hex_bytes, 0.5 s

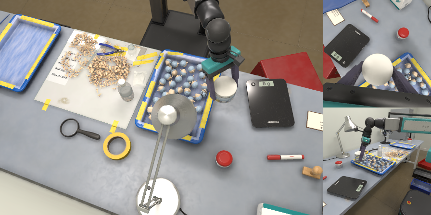R 163 928 465, 17 94 -29, -87 0 -50, 89. Camera 1078, -7 92 40, 100 8 0

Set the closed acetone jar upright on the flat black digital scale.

A6D2F5A868A081161B61D
